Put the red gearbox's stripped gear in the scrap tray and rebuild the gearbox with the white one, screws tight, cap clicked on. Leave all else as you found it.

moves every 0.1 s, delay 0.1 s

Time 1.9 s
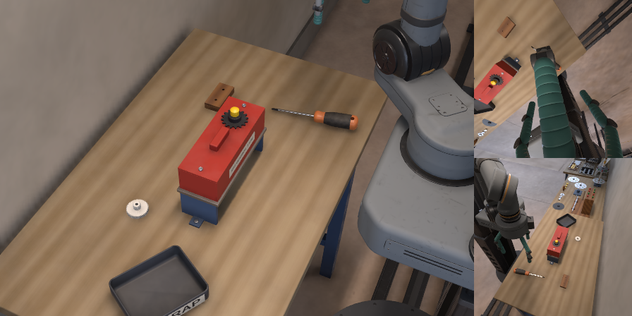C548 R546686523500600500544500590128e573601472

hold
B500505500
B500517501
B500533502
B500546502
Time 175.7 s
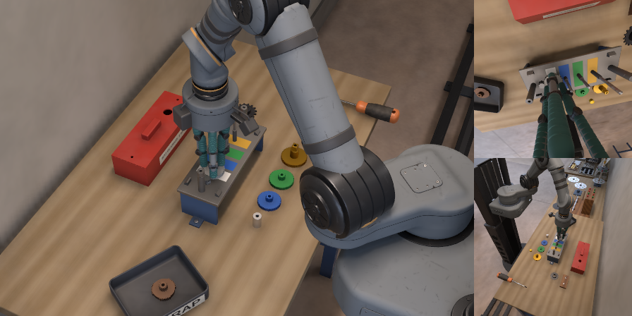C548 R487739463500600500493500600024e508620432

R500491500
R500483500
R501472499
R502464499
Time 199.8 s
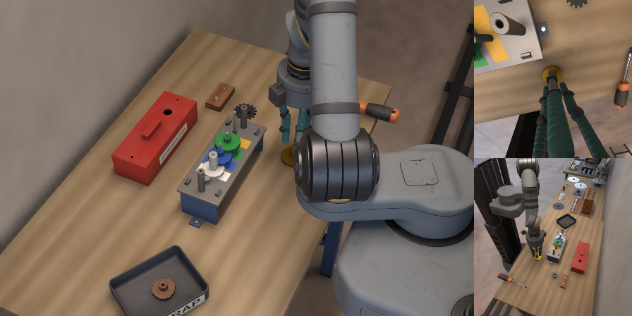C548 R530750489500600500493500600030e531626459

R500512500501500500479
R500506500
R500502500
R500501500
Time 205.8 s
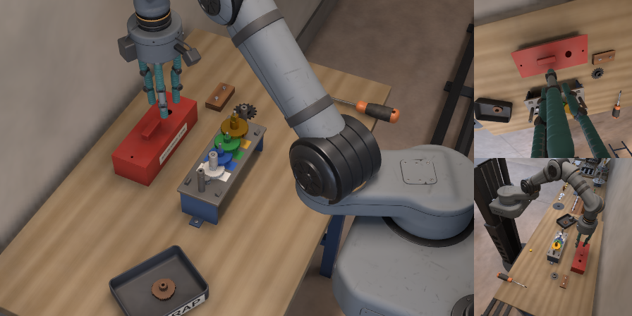C548 R460725493501600499493501600041e496629451

R486519503
R496517501
R500510501
hold
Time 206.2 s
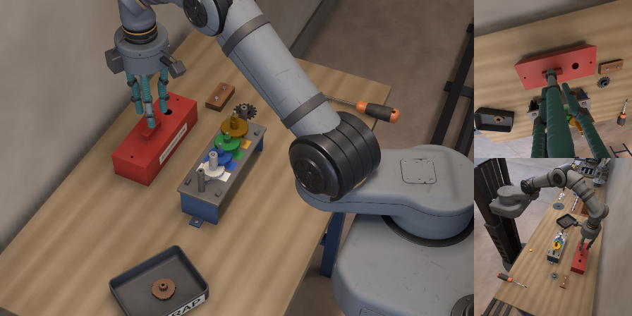C548 R454733494501600500493500600041e491636454

R500501500
hold
hold
hold
hold
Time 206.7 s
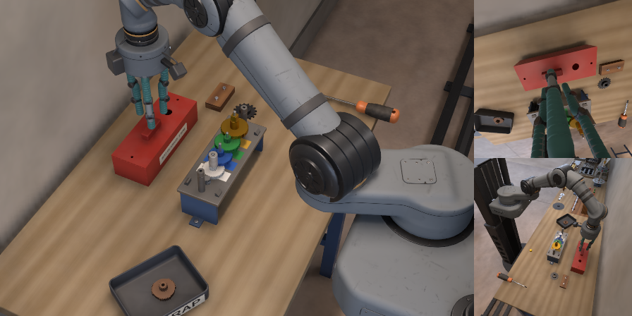C548 R454733494500600500493500600041e491636454

R500505500
R500512501
R500520501
R500523500
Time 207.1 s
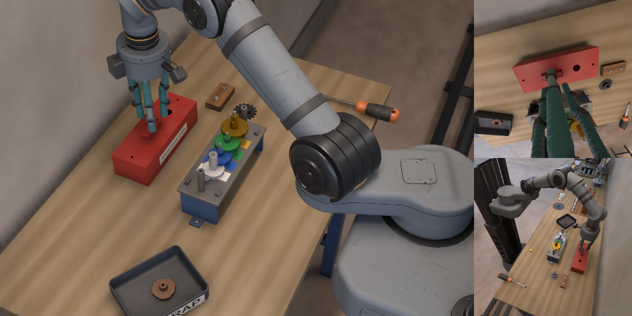C548 R454737494500600500493500600041e491638454

R500519499
R500512500500500500472e499510498
R500506501e499508499
R500503500e500501500
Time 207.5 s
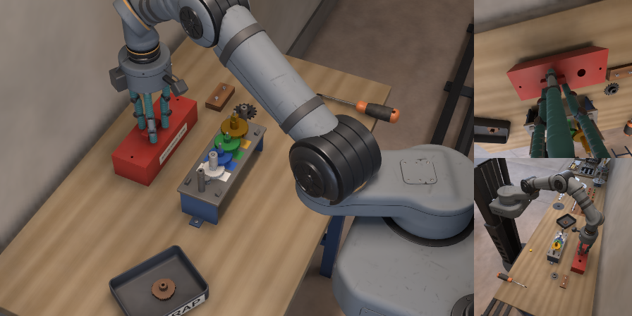C548 R454744494500600500493500600040e489643455

Re500498501
R500500501
hold
hold
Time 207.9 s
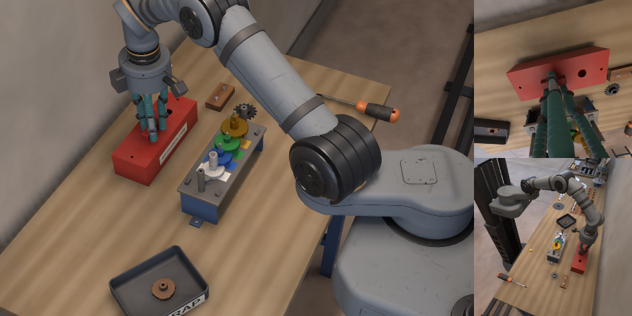C548 R454744494500600500493500600028e489643455

hold
hold
R500492500
R501483499
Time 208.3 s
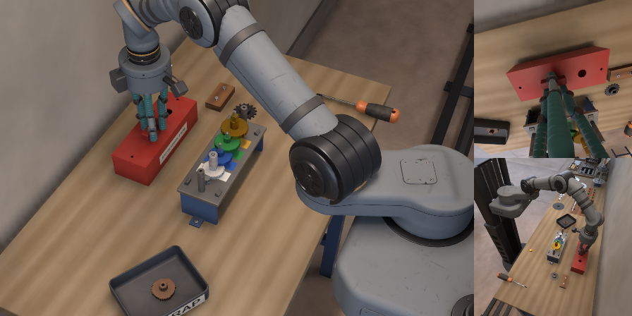C548 R454743494500600499493501600028e489642455

R506471496
R513462491
R520459487
R524460484
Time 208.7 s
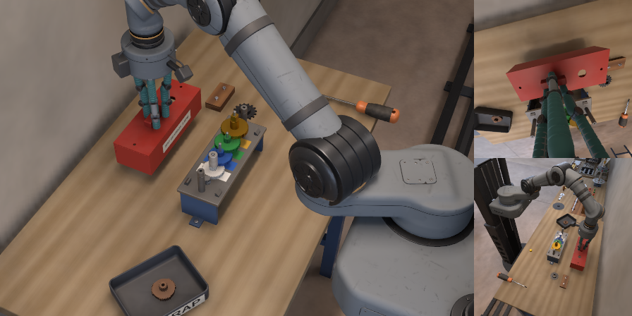C548 R458731492500600500493500600028e493635452

R526460483
R526460483
R526460482
R527461482
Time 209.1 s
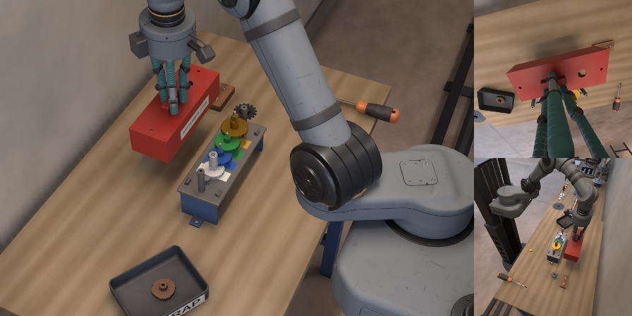C548 R469714484499600500493500600028e502620442

R529466481e523480473
R532472480
R533480478
R533489479
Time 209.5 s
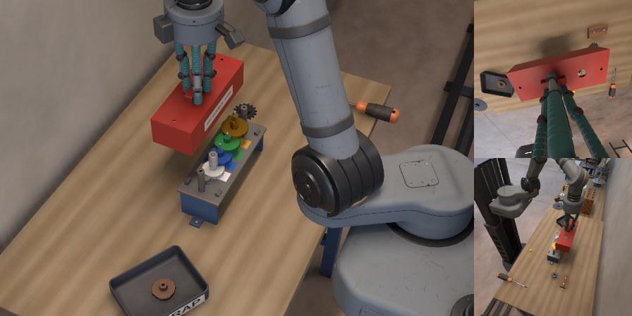C548 R482700476499600500493500600028e513610430

R525504484
R515517490
R506528496
R502534500
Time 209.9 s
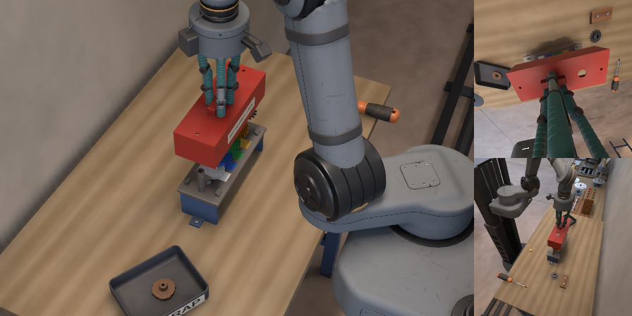C548 R491704469500600500493500600028e519607423

R500533500
R500528499
R500521499
R500516500
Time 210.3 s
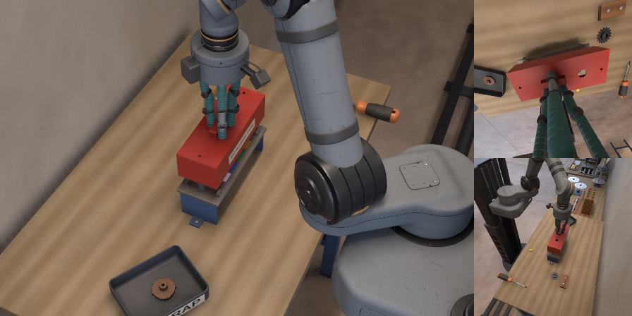C548 R491718469500600499493501600028e516610428

R500508501
hold
hold
hold
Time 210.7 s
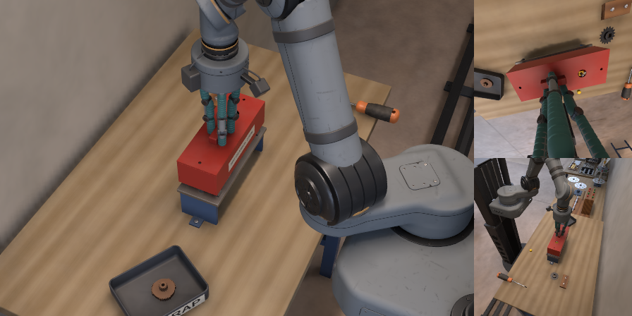C548 R491722469500600499493501600028e515612430

hold
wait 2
R501500499501500500500
R501503499
R500504499
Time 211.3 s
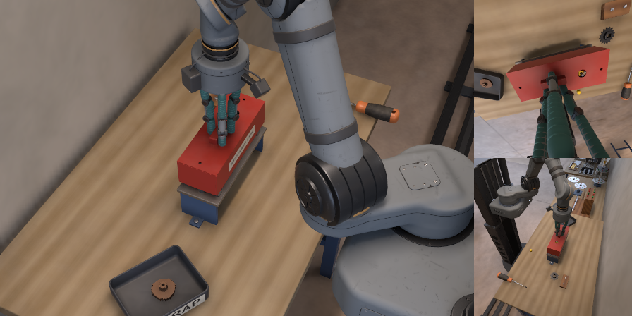C548 R491722469500600500493500600028e515612429

R500504500
R500504500
R500504500
R500503500
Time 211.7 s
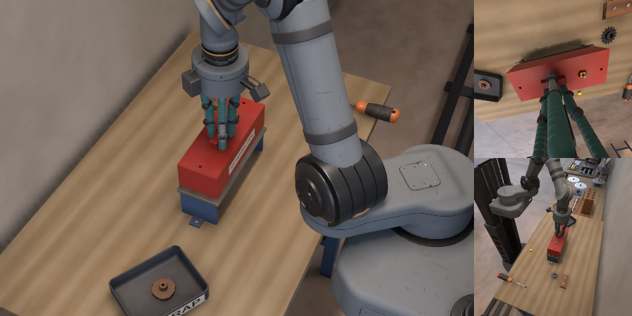C548 R491725469500600500493500600028e514612430

R500502500
R500502500
R500502500
R500501500
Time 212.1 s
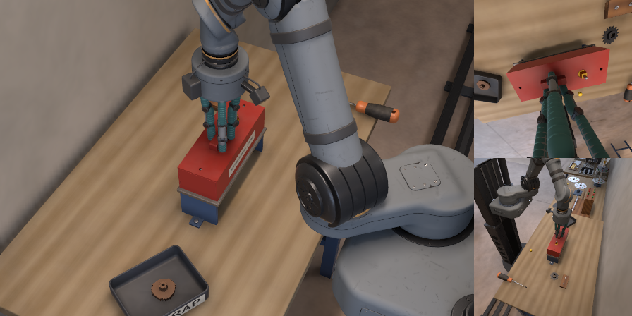C548 R491726469500600500493500600028e514613431

hold
hold
R500501500500500499514
hold
hold
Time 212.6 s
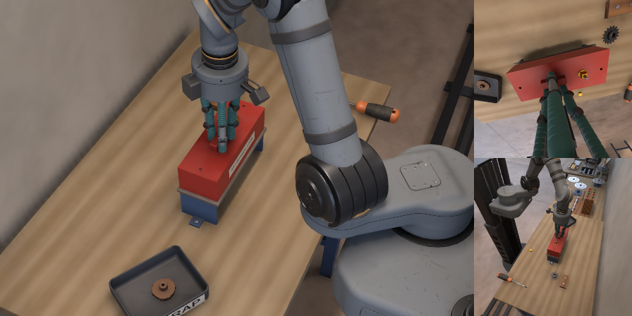C548 R491726469501600500493500600030e513613431

hold
R500500500
hold
R500498500
R500491500
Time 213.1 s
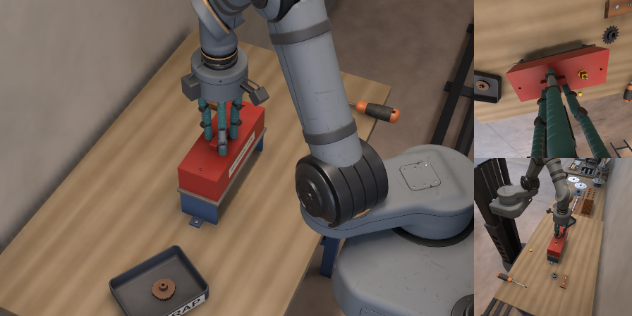C548 R491726469501600500493500600042e513613431

R500483501500500500475
R500476503500499500500
R499477509500498500500
R497487520500496500500
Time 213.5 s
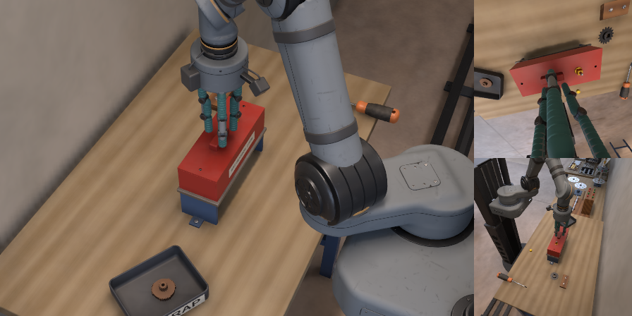C548 R491718470501600500492500600033e516610429

R495498532500494500500
R494506543500493500500
R493510549500491500500
R493513550500491501500e491523541
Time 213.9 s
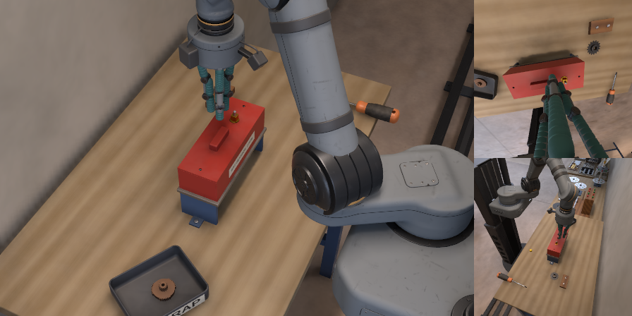C548 R490717483501600500484500599017e513613438

R494517548500491501500
R494522545501490501500
R494527544501490501500
R494531542501491501500
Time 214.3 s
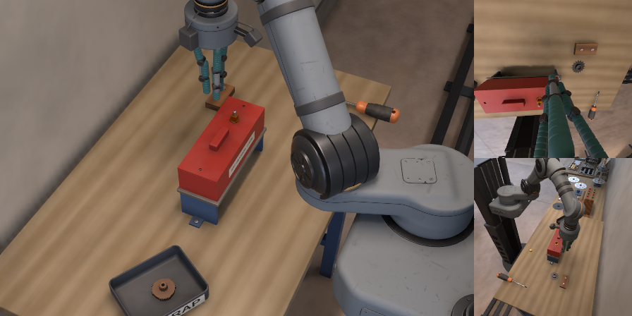C548 R487724504501600499470501595017e510624457

R494533540501491501500
R494534540501490501500
R494533538501491501500
R495530532501492501500
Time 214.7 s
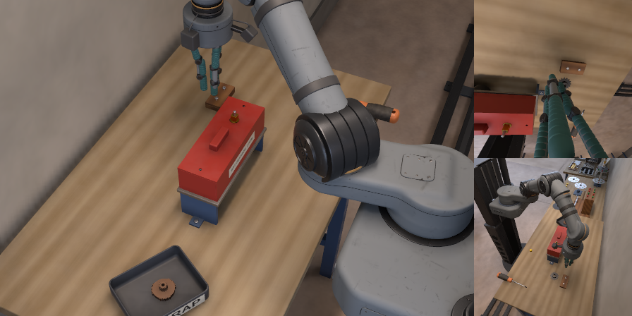C548 R485738522501600499457501590017e507639475

R497526523502493502500
R498522512502495502500
R498515503501497501500
R499507500
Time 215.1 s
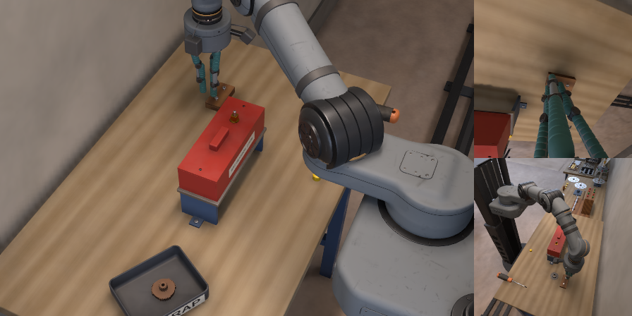C548 R484751532500600499447501585017e506651485

R500502500
hold
R500500500
hold
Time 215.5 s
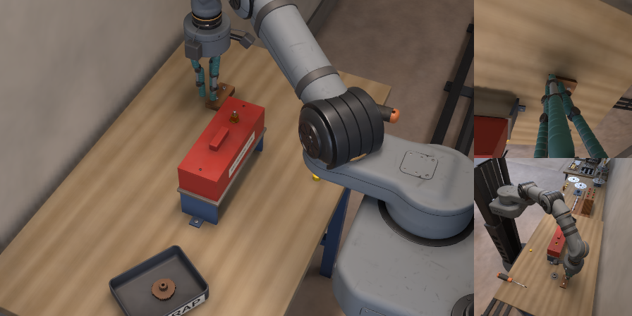C548 R483752532500600500447500585017e506651484

hold
hold
R504501500
R508503500
R509504501
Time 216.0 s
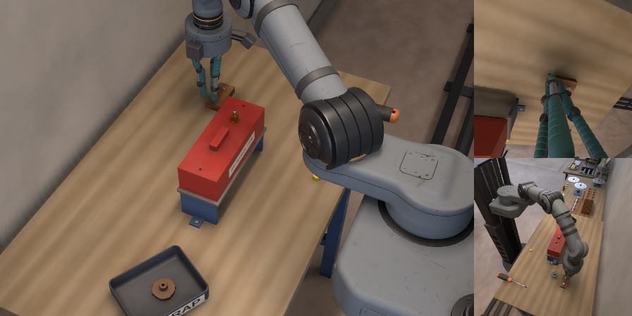C548 R485753532500600500447500585017e507651485

R508506501
R505507500
R501507500500500500489
R499504500
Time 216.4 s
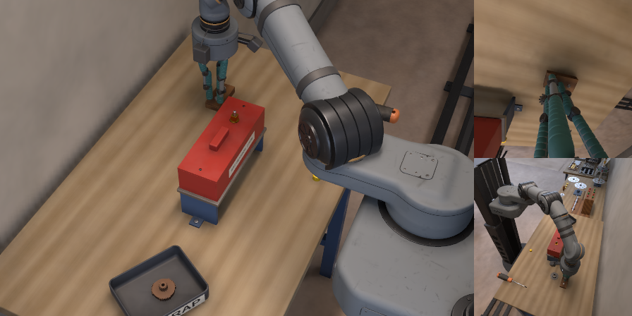C548 R487755532500600500447500585017e508652485

R500502500
hold
hold
hold
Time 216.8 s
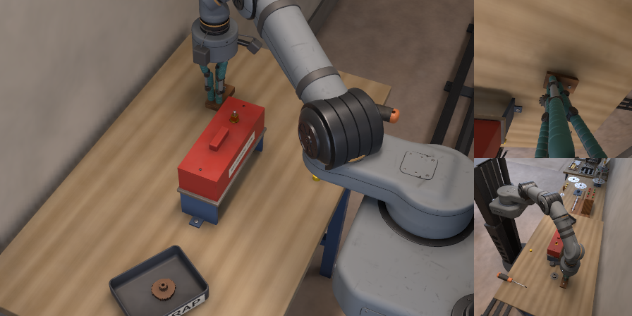C548 R487756532500600500447500585008e508652485

R500501500500500500497
hold
hold
R500493500
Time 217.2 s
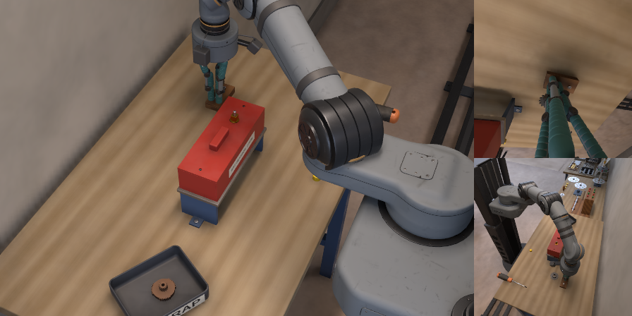C548 R487756532500600500447500585008e508652485

R500484498500499500500
R499473492500495500500
R499466482500490500500
R498465470500483499500
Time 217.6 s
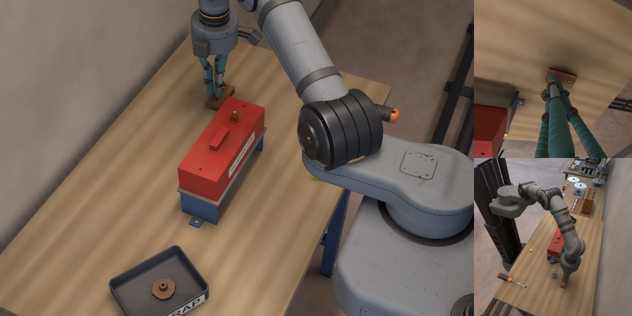C548 R487747530499600500442499582008e509647483

R497468461500478499500e498466465
R497468457500475499500
R498468457499475499500
R498470457499475499500
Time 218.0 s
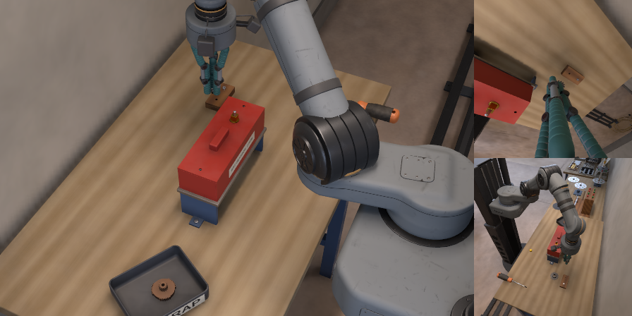C548 R486732513499600501419499558008e509631468

R498472456499475499500
R498478453499475499500
R497484450499475499500
R497489448499475499500
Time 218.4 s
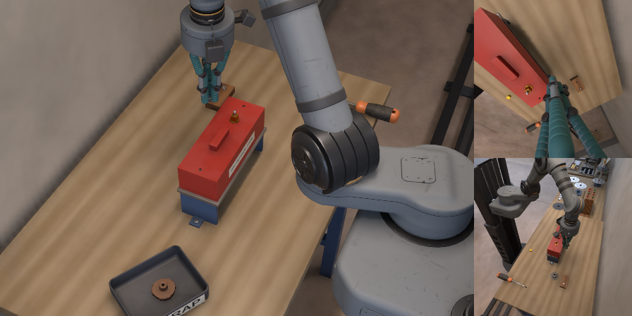C548 R485722493499600501403499524008e510618451

R497492448499475499500
R497495447499475499500
R497497447499475499500
R497499448499476499500
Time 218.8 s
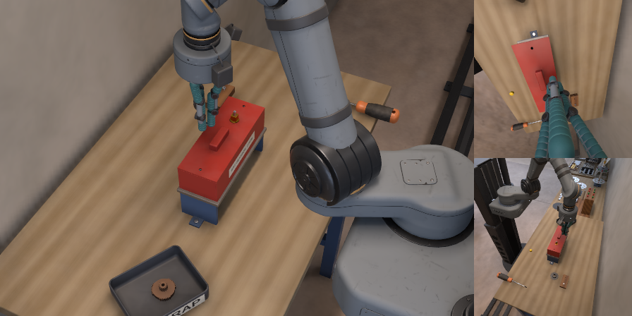C548 R483718470500600501401500486008e512610434

R497501451499477499500
R498503461499481500500
R498505472499485500500
R499510486499489500500
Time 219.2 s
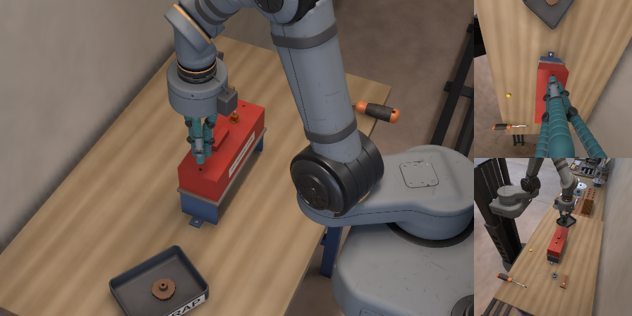C548 R482719450500600501411500454008e514606419

R500513496500492500500
R500509501500496500500
R500503500499499500500
hold
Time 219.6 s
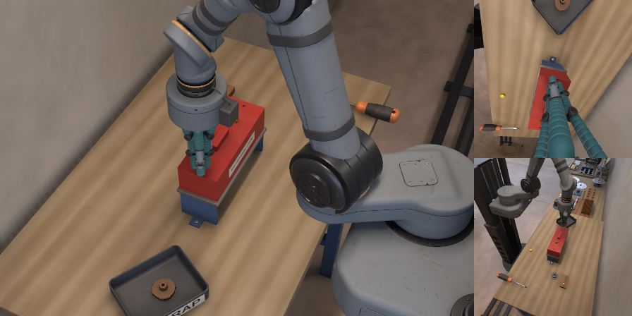C548 R482723448500600500415500447008e512606422

R500500501500500500500
hold
R500500500
hold
hold
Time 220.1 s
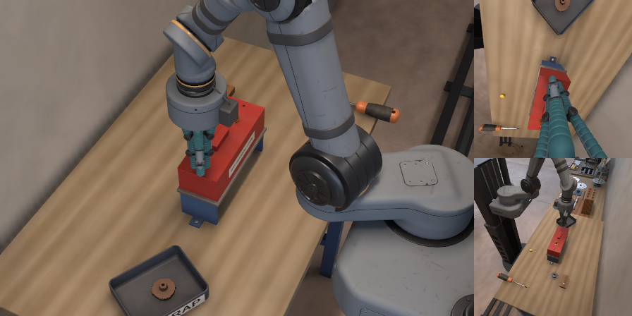C548 R482723449500600500415500447008e512606422

R500500501
R500501503
R499502504
R499502505
R499502505
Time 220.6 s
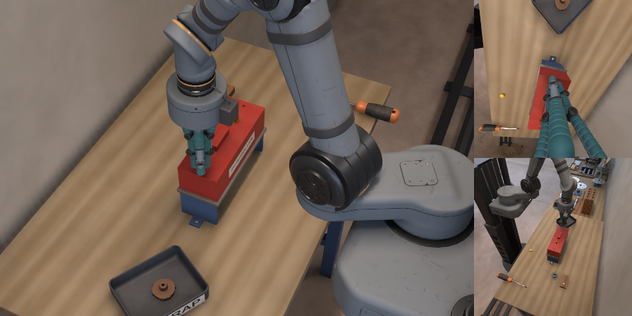C548 R482723450500600500415500447008e512607423

R500502504
R500502503
R500503502
R500504501
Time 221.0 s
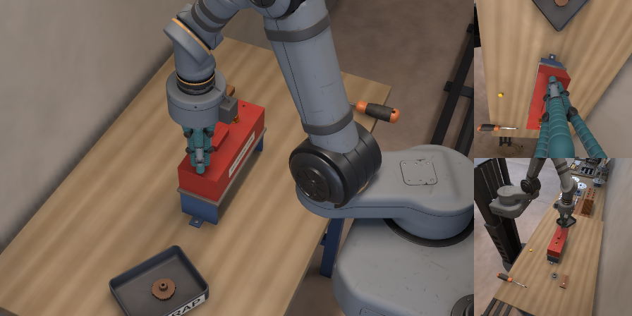C548 R481724451500600500415500447008e511607425

R500505500
R500505500
R500505500
R500504500
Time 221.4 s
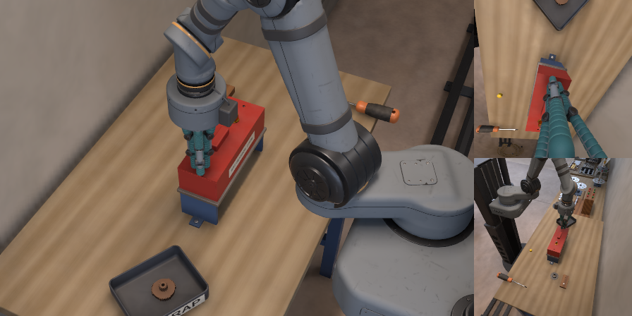C548 R481726452500600500415500447008e510608426

R500500500
hold
hold
hold
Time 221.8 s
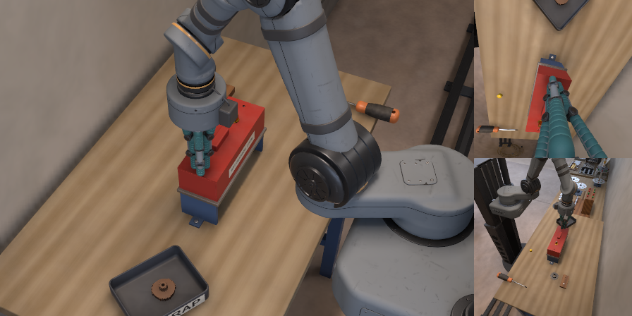C548 R481726452500600500415500447008e510608426

hold
hold
R500501500500523500500
R500501500500547500500
R500501500500555500500
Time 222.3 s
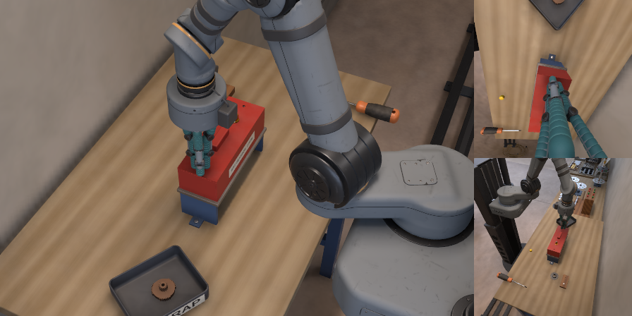C548 R481726452500600500409500459008e510608426

R500501500499556500500
R500501500499556500500
R500501500500556500500
R500501500500555500500
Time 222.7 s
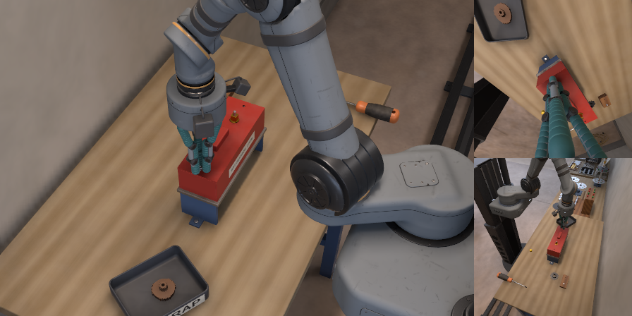C548 R481726452500600500409500540008e510609424

R500501500500555500500
R500501500500556500500
R500501500500556500500
R500501500499555501500
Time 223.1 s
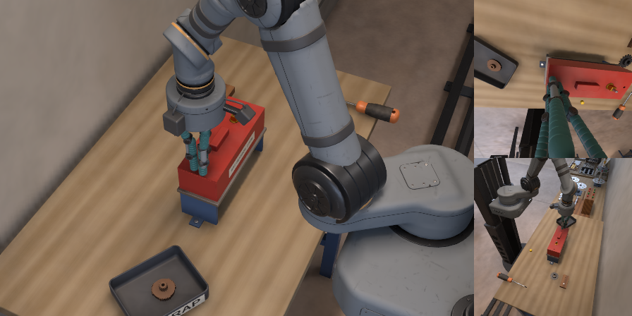C548 R481727452501600500480500598008e509610422

R500501500500555501500
R500501500500556500500
R500501500500556500500
R500501500500555500500
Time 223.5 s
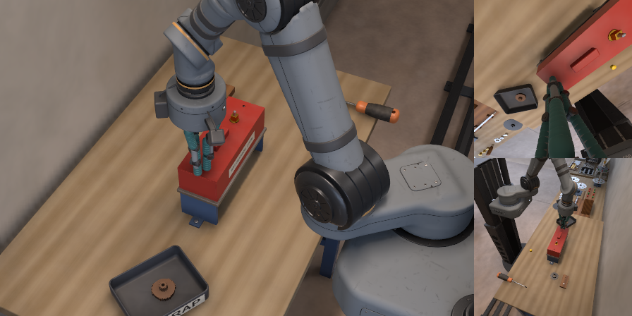C548 R481727452500600500551500586008e509611421

R500501500500555501500
R500501500500555501500
R500501500500556500500
R500501500499556500500
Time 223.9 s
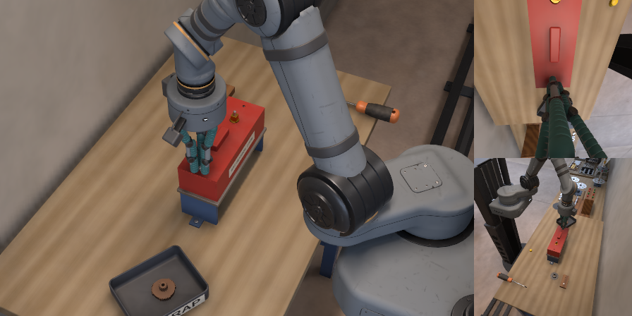C548 R481727452500600500598500520008e510611420

R500501500500555500500e500505497
R500501500500555500500
R500501500500556500500
R500501500500556500500
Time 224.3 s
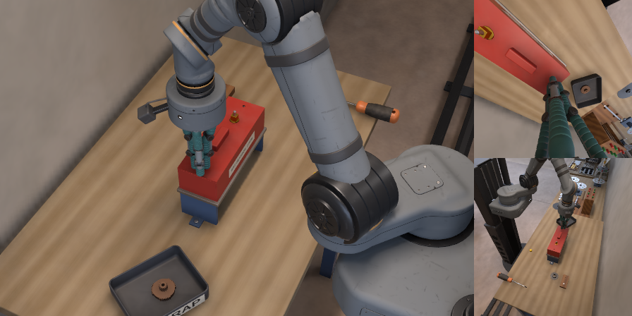C548 R481727452500600500573500432008e510613419

R500501500500555500500
R500501500500555500500
R500501500500555500500
R500501500500555500500
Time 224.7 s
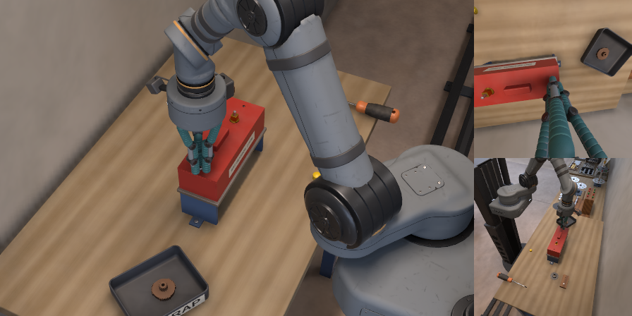C548 R481727452500600500508500400008e510614418

R500501500500552500500
R500499500500532500500
R500497500500511500500
hold
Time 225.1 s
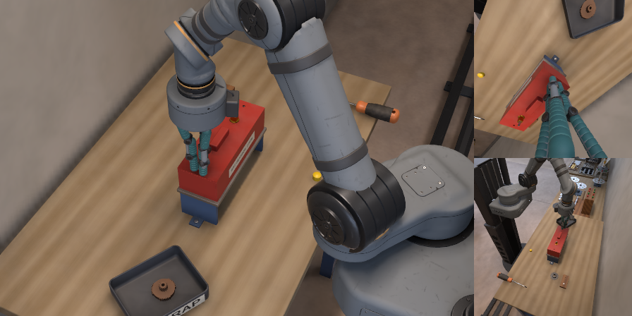C548 R481727452500600500442500418008e511614418

hold
R501500500500500500500
hold
hold
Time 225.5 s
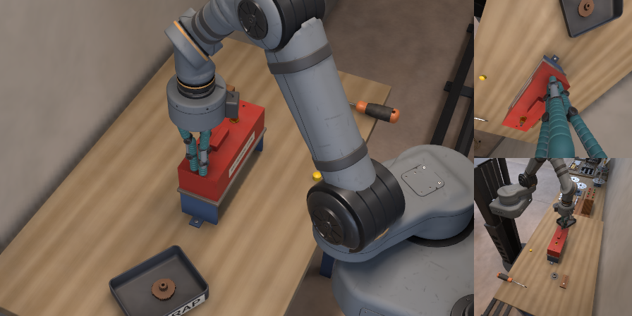C548 R481727452500600500441500420008e511614418

hold
R501500499500500500509
hold
hold
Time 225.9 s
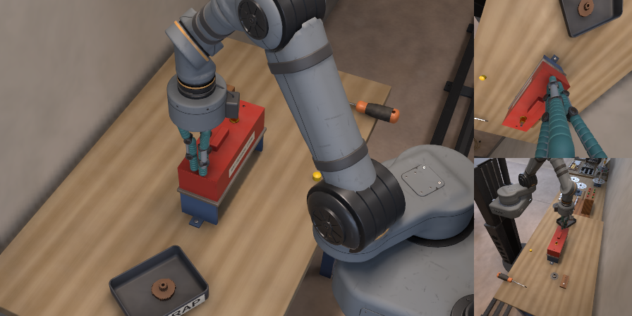C548 R482727452500600500441500420010e511614418

hold
R499499501
R499493501500499500500
R499485501
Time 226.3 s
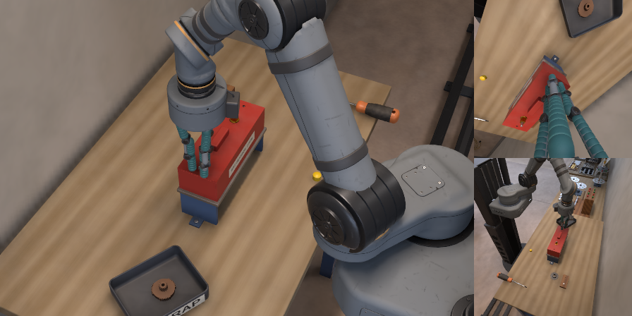C548 R482725452500600500441500419017e511614417

R500482507500495500500
R501484516500490500500
R503491529500482499500
R505497541500475500500
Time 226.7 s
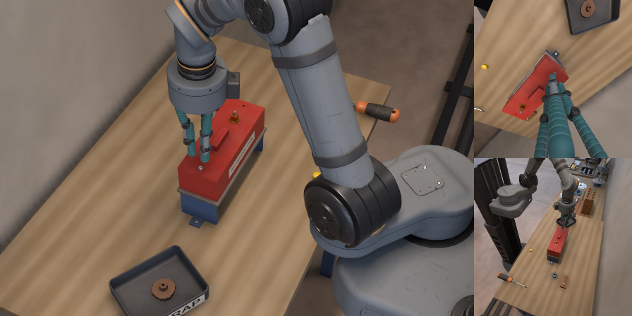C548 R482719457500600500450500413017e513612418

R506501548500471500500
R506502550500468500500
R505503551500467500500
R505505551500468500500
